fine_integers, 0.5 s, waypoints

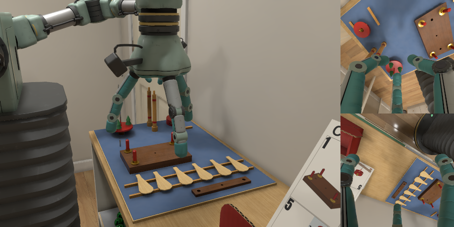R 336 -400 271, 0 0 -100, 0 100 0, 142, tips 0 -82 147, 71 41 147, -71 41 147. L 525 124 233, 0 0 -100, 0 -100 0, 39, tips 0 30 147, 22 -13 147, -22 -13 147. Base. Camera 179 -814 447, 37 87 -32, 92 -39 0
33603,-39975,27056,2,-31395,-45,14210,0,-8183,14668,7069,4080,14675,-7071,4081,14674,52516,12395,23320,-31408,-14,33,3850,0,3035,14663,2218,-1299,14664,-2217,-1300,14664,0,0,0

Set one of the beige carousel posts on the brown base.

33601,-39973,27059,3,-31396,-55,14210,0,-8180,14669,7068,4079,14675,-7068,4079,14675,53674,18307,21485,-31387,-4,29,54,0,1750,14273,880,-469,14031,-879,-470,14031,-2,-21,-3
